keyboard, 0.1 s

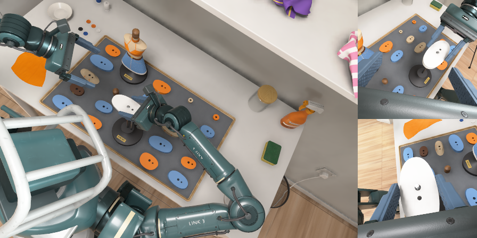R -16 798 347, -65 64 41, 53 1 84, 59. L -127 696 420, 79 61 -1, -1 0 -100, 110. Base. Camera 1074, 17 92 36, 98 -18 0

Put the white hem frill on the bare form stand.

R> f3 x4
